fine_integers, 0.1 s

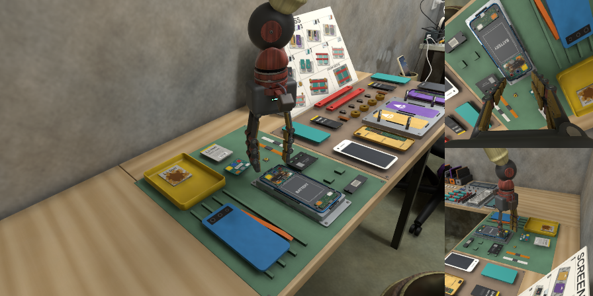R 606 131 56, 1 0 -100, 83 56 1, 62. Camera 479 691 437, 34 -78 -52, -93 -35 -9
60633,13115,5577,14764,27640,29,6167

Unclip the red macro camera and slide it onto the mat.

59879,14471,5608,10900,29387,26,6169
